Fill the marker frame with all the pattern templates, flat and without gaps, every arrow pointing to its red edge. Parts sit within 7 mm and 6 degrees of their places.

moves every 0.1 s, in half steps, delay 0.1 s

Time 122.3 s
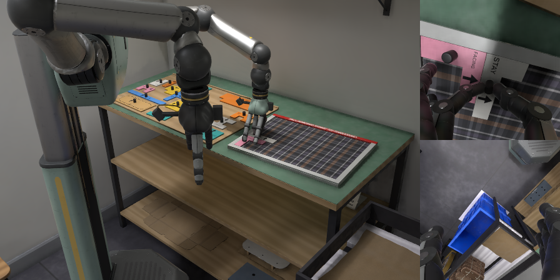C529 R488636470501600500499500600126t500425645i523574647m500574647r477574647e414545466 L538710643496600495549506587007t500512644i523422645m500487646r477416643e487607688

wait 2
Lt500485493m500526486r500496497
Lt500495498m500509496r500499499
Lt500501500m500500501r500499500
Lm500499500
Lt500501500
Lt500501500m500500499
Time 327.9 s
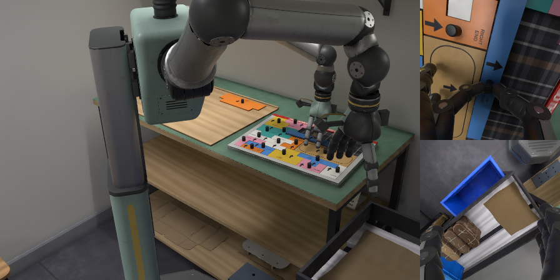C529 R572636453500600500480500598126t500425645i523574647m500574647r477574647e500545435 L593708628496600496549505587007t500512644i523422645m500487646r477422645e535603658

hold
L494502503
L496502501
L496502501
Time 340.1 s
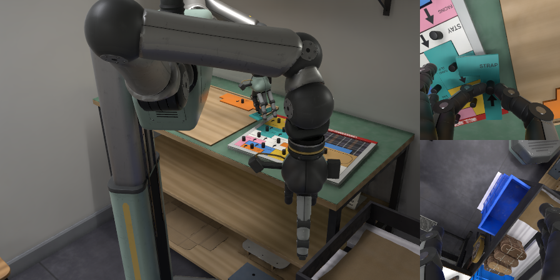C529 R535636411501600500515500599126t500425645i523574647m500574647r477574647e462545418 L543697670500600498463502593007t500514644i523423645m500489645r477419644e480589692

L592498451501582499500
L592498451500580500500
L592498448500580500500
L590498447501582499500
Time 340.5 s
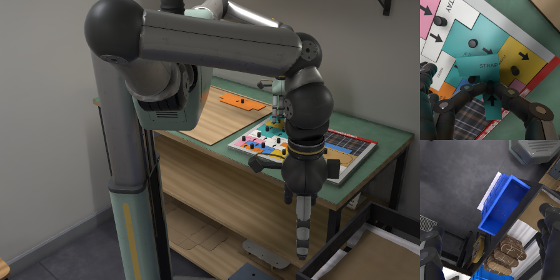C529 R535636411501600500515500599126t500425645i523574647m500574647r477574647e462545418 L564698659499600498525502597007t500514644i523423645m500489645r477419644e501597691

L589498448501582499500
L589498448500580500500e596524458
L588498447500580500500e595518451
L588498444501582499500e596504444
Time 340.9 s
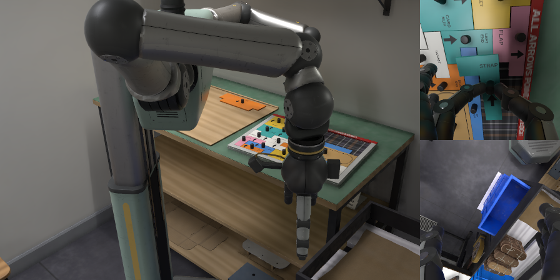C529 R535636411501600500515500599126t500425645i523574647m500574647r477574647e462545418 L584697648497600499576503564007t500514644i523423645m500489645r477419644e523604683

L586500443501584499500e595488437
L588496441500582497500e594466430
L585498444500580500500e590466420
L585496444501582499500e587466412
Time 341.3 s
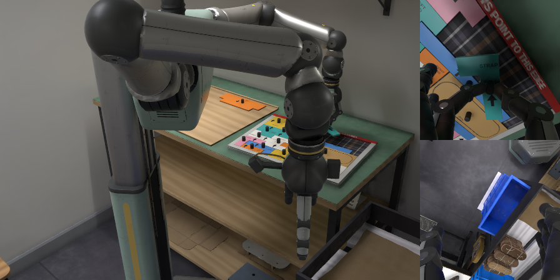C529 R535636411501600500515500599126t500425645i523574647m500574647r477574647e462545418 L604698635497600500600503507007t500514644i523423645m500489645r477419644e543602670

L583498443501582499500e577476404
L578496445501576499500e567486405
L568500449501568499500
L556500457501556499500
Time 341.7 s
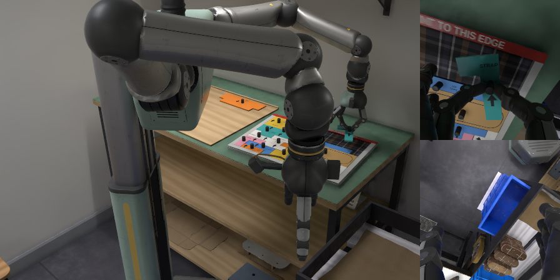C529 R535636411500600500515500599126t500425645i523574647m500574647r477574647e462545418 L622698623497600502586504450007t500514644i523423645m500489645r477419644e560596650

L543502467500544500500
L527510479500532500500
L514520486501518499500
L504528496500508497500
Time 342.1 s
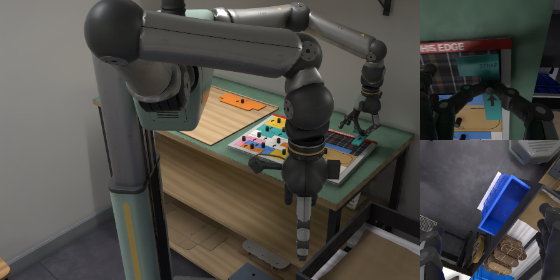C529 R535636411501600500515500599126t500425645i523574647m500574647r477574647e462545418 L631699616497600503568504427007t500514644i523423645m500489645r477419644e567597635

L500528500499502499500
L497526503
L497522500
L497512500
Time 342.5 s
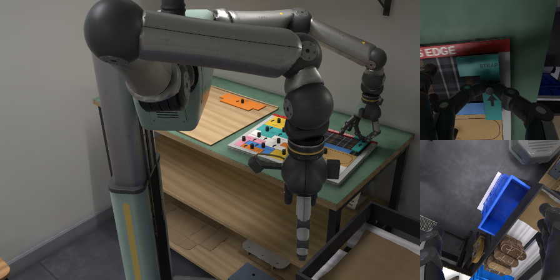C529 R535636411501600500515500599126t500425645i523574647m500574647r477574647e462545418 L631706615498600503566504425007t500514644i523423645m500489645r477419644e568601632

L497502503
hold
hold
hold
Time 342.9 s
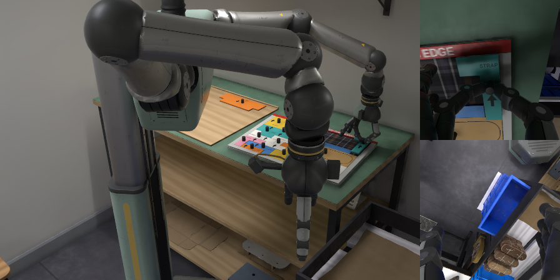C529 R535636411501600500515500599126t500425645i523574647m500574647r477574647e462545418 L631707615498600503566504425007t500514644i523423645m500489645r477419644e568602632

hold
hold
L496498501
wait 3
L496500501
L494500500499500501500
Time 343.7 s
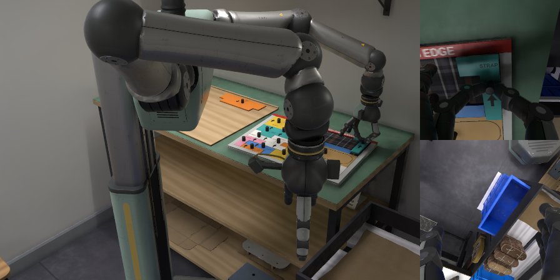C529 R535636411501600500515500599126t500425645i523574647m500574647r477574647e462545418 L631707615498600503566504425007t500514644i523423645m500489645r477419644e568602632

L494500500
L496500498
L497502500
L497504500
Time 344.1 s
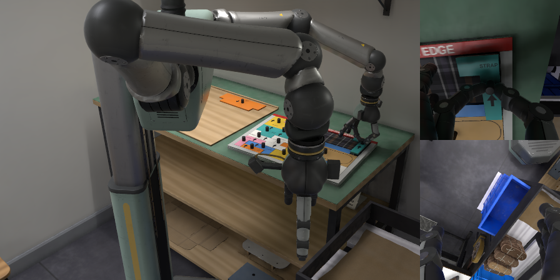C529 R535636411501600500515500599126t500425645i523574647m500574647r477574647e462545418 L631707615497600503566504425007t500514644i523423645m500489645r477419644e568602632

L497506503
L499506501
L500504500
L500502500
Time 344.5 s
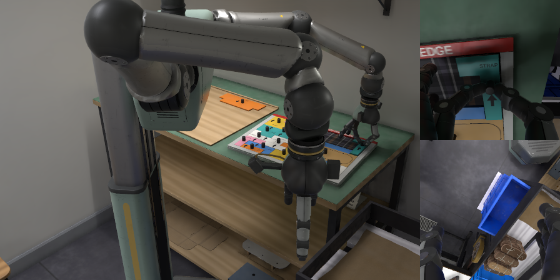C529 R535636411501600500515500599126t500425645i523574647m500574647r477574647e462545418 L631709615497600503566504425007t500514644i523423645m500489645r477419644e568603631

L499502501
L499502501
hold
hold
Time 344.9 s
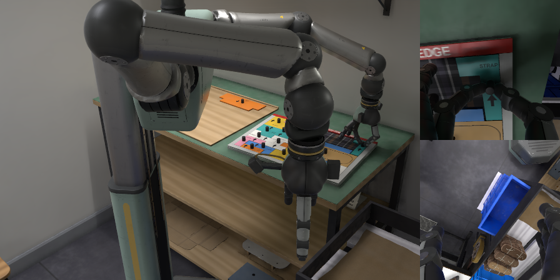C529 R535636411501600500515500599126t500425645i523574647m500574647r477574647e462545418 L631710615497600502566504425007t500514644i523423645m500489645r477419644e568604631

hold
Lt500489496m500516493
Lt500499500m500501500
Lt500501500m500499500
hold
Lt500501499m500500499
